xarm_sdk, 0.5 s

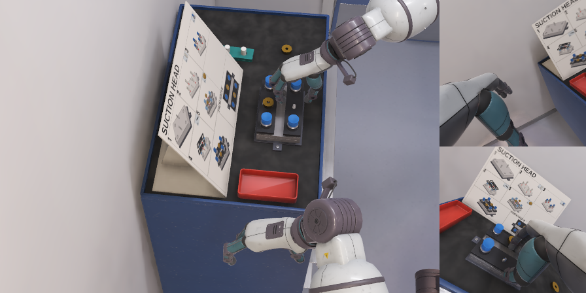R 622 -381 1043, 2 -1 -100, 100 -4 2, 46, tips 22 25 153, 34 91 155, 9 92 154. L 682 124 1140, 0 0 -100, -100 0 0, 119, tips 22 14 152, 30 -130 154, 6 -130 154. Base. Camera 709 729 2489, 6 -54 -84, -100 -8 -2
right.set_servo_cartesian([622.2, -381.0, 1043.2, 178.6, 0.4, 87.5])
right.set_gripper_position(332)
right.move_thumb(21.6, 24.7, 153.5)
right.move_index(33.9, 91.2, 154.9)
right.move_middle(9.3, 91.8, 154.3)
left.set_servo_cartesian([682.4, 124.0, 1140.3, 180.0, 0.0, -89.9])
left.set_gripper_position(850)
left.move_thumb(21.5, 13.6, 151.9)
left.move_index(29.9, -129.6, 153.6)
left.move_middle(5.8, -130.1, 154.5)
base.move(0.0, 0.0, 0.0)

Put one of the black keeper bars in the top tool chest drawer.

right.set_servo_cartesian([622.6, -380.4, 1013.6, 178.0, 0.0, 88.0])
right.set_gripper_position(202)
right.move_thumb(21.6, 30.7, 153.5)
right.move_index(33.9, 85.2, 154.9)
right.move_middle(9.3, 86.9, 154.3)
left.set_servo_cartesian([682.6, 123.8, 1140.4, 180.0, 0.0, -89.9])
base.move(0.1, 0.1, 0.0)
